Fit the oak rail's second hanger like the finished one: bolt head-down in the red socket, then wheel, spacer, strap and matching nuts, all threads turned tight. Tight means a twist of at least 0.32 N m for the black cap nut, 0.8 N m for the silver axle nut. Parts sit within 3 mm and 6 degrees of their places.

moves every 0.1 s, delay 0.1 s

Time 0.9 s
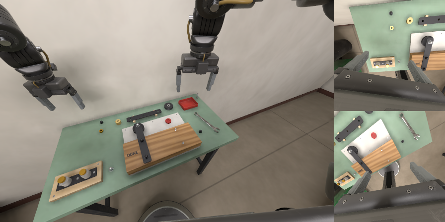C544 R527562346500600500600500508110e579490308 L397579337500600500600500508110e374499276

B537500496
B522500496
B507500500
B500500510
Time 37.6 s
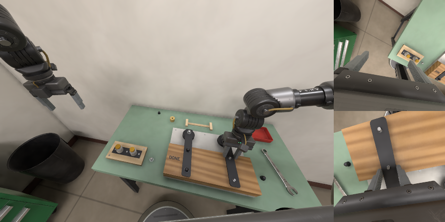C544 R576633310495597475402500520039e630536309 L396579338500600500600500508110e374499280

hold
R500500499
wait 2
R500501499500500500514
hold
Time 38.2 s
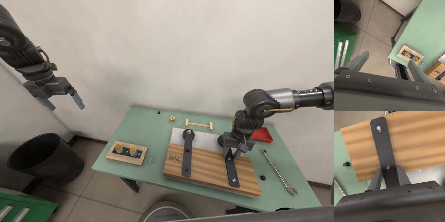C544 R576633310495597475402500520039e630537309 L396579338500600500600500508110e374499280

hold
hold
R500496500500500500480
R500488500
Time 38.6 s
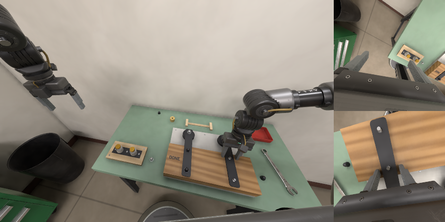C544 R576633310495597475402500520053e630537310 L396579338500600500600500508110e374499281

R492481500501496500500
R479479501502489499500e478479515
R463483502503481499500e458478529
R447491503504475500500e440483538
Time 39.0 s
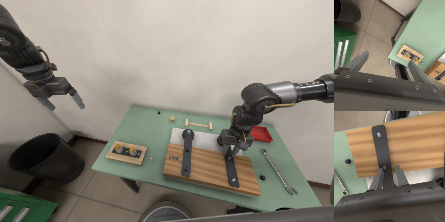C544 R572627310497597476401500513033e626532312 L396579338500600500600500508110e373499281

R437498502504472500500
R435500502504471501500
R435500502504471502500
R435500502505470502500
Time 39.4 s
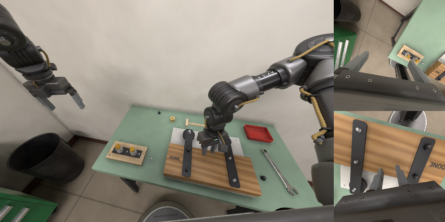C544 R545625311506598483405500469033e598526327 L397579338500600500600500508110e374499280

R436500502505471503500e426495512
R436500502504471503500e430495505
R435499502503471504500e436498500
R435500502503471504500e438498495
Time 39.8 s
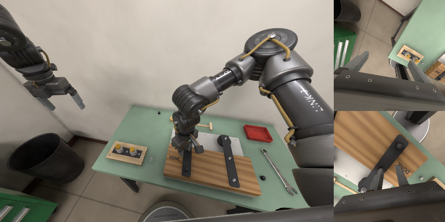C544 R521625312508599491423501436033e566525333 L396579338500600500600500508110e374499281

R435500503503471505500
R436500503503470505500
R443503502502473505500
R453510502502477504500
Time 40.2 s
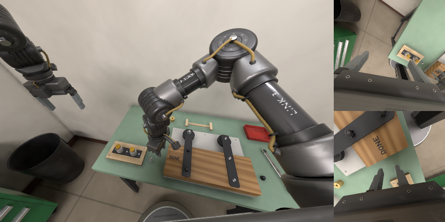C544 R491625313504600498462500408033e542525330 L396579338500600500600500508110e374499281

R470519502501484503500
R487526502501492502500
R498525502
R501517501
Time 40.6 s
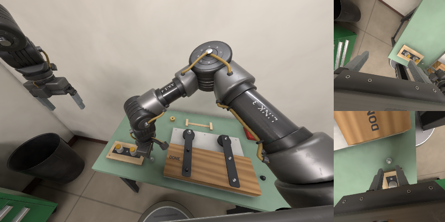C544 R480634313501600500481500402033e530531328 L397579338500600500600500508110e374499281

R501508500
hold
R500500500
hold
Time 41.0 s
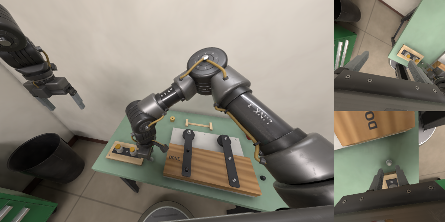C544 R479637313500600500480500402033e529535328 L396579338500600500600500508110e374499281

hold
R501500500
hold
R501500500
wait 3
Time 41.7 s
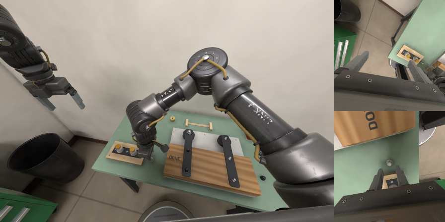C544 R480637313500600500480500402033e529535328 L396579338500600500600500508110e374499281

R501500499500505500500
R501502499500511500500
R501510499500519500500
R501519500499524501500
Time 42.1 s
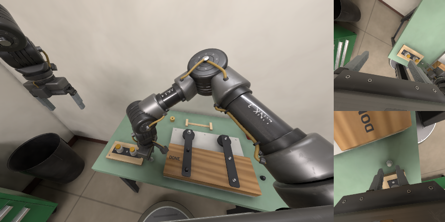C544 R480637313500600500473500404033e530535328 L396579338500600500600500508110e374499281

R501524500500518500500
R501524500500509500500e497517501
R500517499
R500508500500501500476
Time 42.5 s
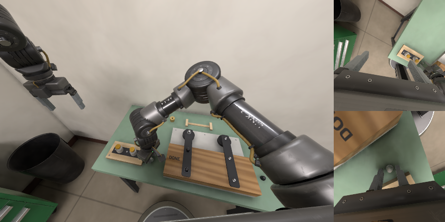C544 R480647313500600500450500414033e529544329 L396579338500600500600500508110e374499280

R500503500
hold
hold
hold
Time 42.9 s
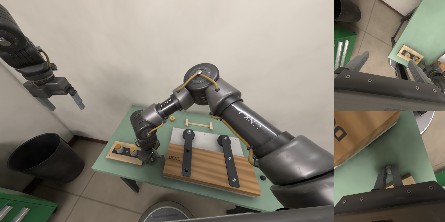C544 R480649313500600500449500414016e528545329 L396579338500600500600500508110e374499281

hold
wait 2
R501492500500499500500
R504482500500498500500
R518467503500492500500
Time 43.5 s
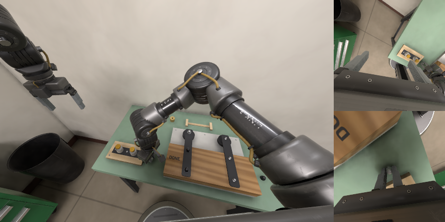C544 R480646313500600500450500413016e529544329 L396579338500600500600500508110e374499280

R533456507500486500500
R550453511500480500500
R560459513499477500500
R565474513499475500500
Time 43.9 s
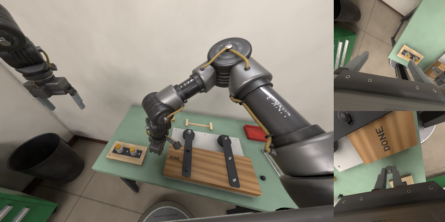C544 R496629317500600501471501404016e543530332 L397579338500600500600500508110e374499281

R565489513499475500500e563483499
R565497514500475499500
R564499514500476499500
R565500514500476500500
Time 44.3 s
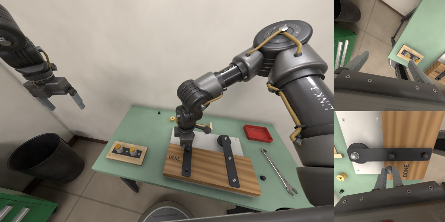C544 R519624322500600500502500400016e570521332 L396579338500600500600500508110e374499280

R565500514500475500500
R565500514500475500500e563499479
R565500513500475499500e562502475
R565500514500475499500e564513472
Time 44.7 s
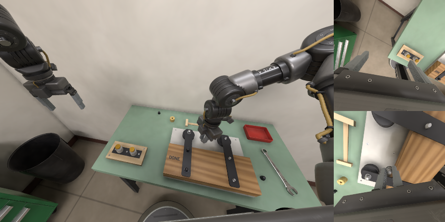C544 R550624329499600500541500409016e598522326 L396579338500600500600500508110e374499280

R563500513500476499500
R557500512500477500500
R549500511500479500500
R531500507500486499500
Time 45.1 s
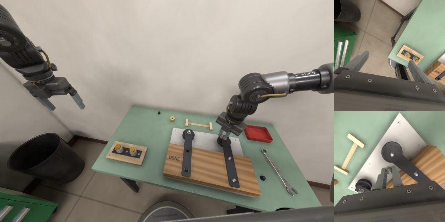C544 R575624334499600500569500427016e623526313 L396579338500600500600500508110e374499280

R514500503500493499500
R503500501501497499500
R500501501
R500505500500500500500
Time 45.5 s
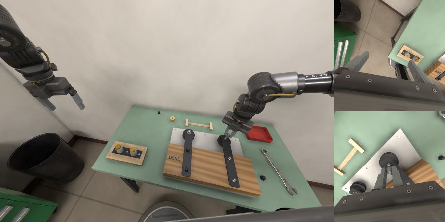C544 R581625336500600500576500435016e629528308 L396579338500600500600500508110e374499281

R500508500
R500506500
hold
hold
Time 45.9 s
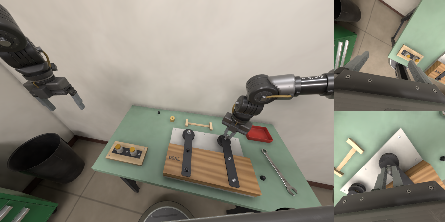C544 R581627336500600500576500435016e628529309 L396579338500600500600500508110e374499280

hold
hold
hold
R500502500
R500505500
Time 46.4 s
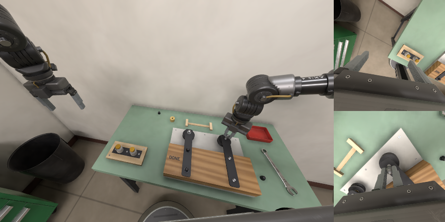C544 R581627336500600500576500435016e628529309 L396579338500600500600500508110e374499281

R500507500
R500508500
R500507500
R500504500500504500500
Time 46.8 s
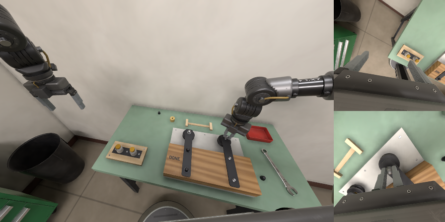C544 R581629336500600500576500435016e628531310 L396579338500600500600500508110e374499281

R500501500500524500500
R500501500500546500500
R500501500500557500500
R500501500500558500500
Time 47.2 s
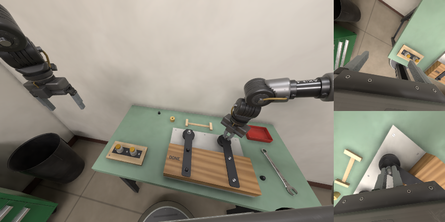C544 R581631336500600500559500419016e628533310 L396579338500600500600500508110e374499281

R500501499500560500500
R500501499501560500500e501501499
R500501499500559500500
R500501500500560500500
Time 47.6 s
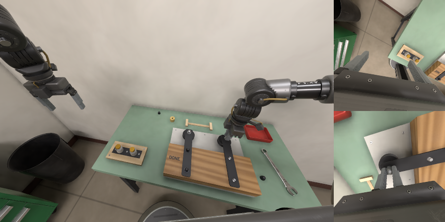C544 R581630336500600500467500405016e629534310 L396579338500600500600500508110e374499281

R500501500500560500500
R500501500500559500500e501502500
R500501500500559500500
R500501500500560500500
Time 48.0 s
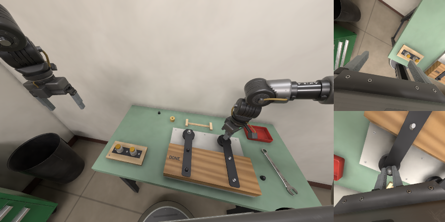C544 R581630336500600500407500463016e630535310 L396579338500600500600500508110e374499281

R500501500500559500500
R500501500500560500500e501503500
R500501500500559500500
R500501500500559500500e499502501
